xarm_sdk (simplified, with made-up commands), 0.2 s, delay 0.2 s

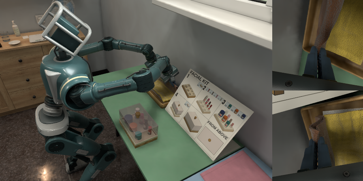R 635 -190 128, 48 1 -88, -88 0 -48, 4. L 635 -4 126, 47 0 -88, -88 0 -47, 4. Base. Camera -47 -1001 823, 37 72 -59, 89 -45 1
right.set_servo_cartesian([634.8, -189.8, 128.3, -151.4, 0.4, -89.5])
right.set_gripper_position(30)
left.set_servo_cartesian([635.0, -4.5, 125.5, -151.7, 0.2, -90.1])
left.set_gripper_position(30)
base.move(0.0, 0.0, 0.0)

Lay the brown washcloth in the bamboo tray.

right.set_servo_cartesian([619.4, -190.1, 111.5, -152.2, 0.5, -89.5])
right.set_gripper_position(11)
left.set_servo_cartesian([618.8, -4.1, 109.3, -152.4, 0.4, -90.0])
left.set_gripper_position(11)
base.move(0.0, 0.3, 0.0)
